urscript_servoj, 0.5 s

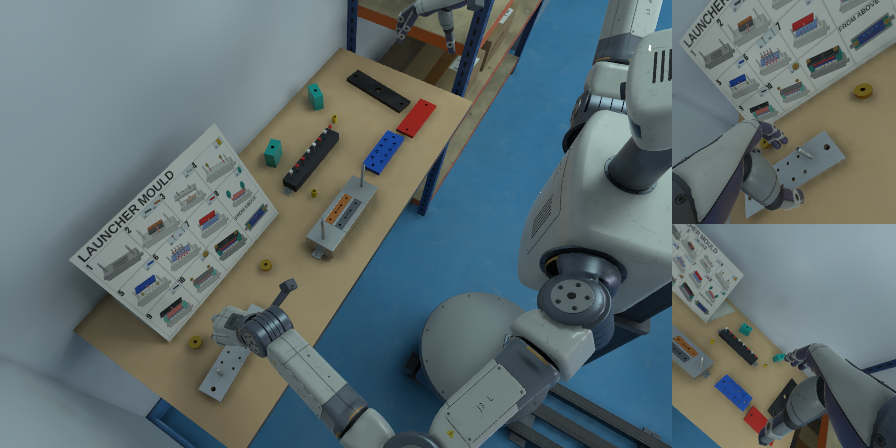R joints -5 127 31 119 107 -63 48, 461 -275 393, 0 0 -100, 100 0 0, 96, tips 15 -12 123, 21 106 124, 4 106 125, -13 107 122, -28 104 102. L joints 61 61 -68 87 62 -51 24, 632 380 58, -1 1 -100, -100 9 1, 70, tips 15 -4 124, 24 -89 125, 6 -89 125, -10 -40 66, -21 -39 60. Torso joints 666. Base. Camera 324 591 1045, 19 -48 -86, -93 -37 0
servoj([-0.0896, 2.2176, 0.5364, 2.0841, 1.8622, -1.0943, 0.8369]) # right
rq_move(0) # right
set_thumb([0.015, -0.012, 0.123]) # right
set_index([0.021, 0.106, 0.124]) # right
set_middle([0.004, 0.106, 0.125]) # right
set_ring([-0.013, 0.107, 0.122]) # right
set_little([-0.028, 0.104, 0.102]) # right
servoj([1.0614, 1.0658, -1.1875, 1.5172, 1.0843, -0.8931, 0.4209]) # left
rq_move(70) # left
set_thumb([0.015, -0.004, 0.124]) # left
set_index([0.024, -0.089, 0.125]) # left
set_middle([0.006, -0.089, 0.125]) # left
set_ring([-0.010, -0.040, 0.066]) # left
set_little([-0.021, -0.039, 0.060]) # left
set_torso([0.666])
set_base([0.000, 0.000, 0.0000])

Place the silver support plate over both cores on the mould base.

servoj([-0.0901, 2.2186, 0.5368, 2.0837, 1.8626, -1.0943, 0.8369]) # right
servoj([1.0508, 1.0648, -1.1745, 1.4166, 1.1512, -0.8531, 0.3099]) # left
set_middle([0.006, -0.090, 0.126]) # left
